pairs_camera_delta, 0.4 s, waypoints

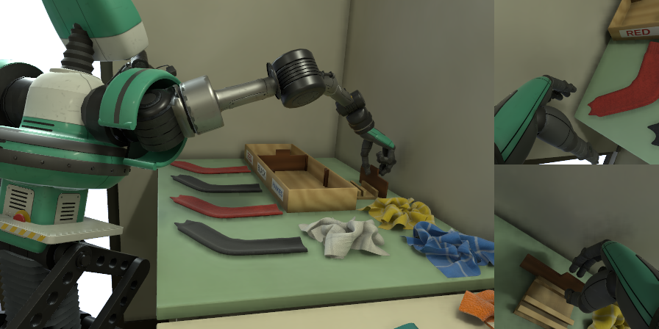R 375 17 1164, -4 97 25, 99 0 16, 26, tips 15 26 124, 24 67 125, 6 68 125, -10 41 66, -21 39 59. L -267 -139 1302, -4 96 26, -43 22 -88, 96, tips 15 12 123, 21 -106 124, 4 -106 125, -13 -107 122, -28 -104 102. Base. Camera 377, 4 -96 -26

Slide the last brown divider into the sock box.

R: rotation rx=+0.4 ry=-0.2 rz=+0.1 grip=-8 thumb thumb_x=+0 thumb_y=+4 thumb_z=+0 index index_x=+0 index_y=-4 index_z=+0 middle middle_x=+0 middle_y=-5 middle_z=+0 ring ring_x=+0 ring_y=+0 ring_z=+0 little little_x=+0 little_y=+0 little_z=+0 | L: position x=+0 y=+0 z=+0 rotation rx=-0.1 ry=+0.1 rz=-0.1 | base forward=+0 left=+0 turn_left=+0.1
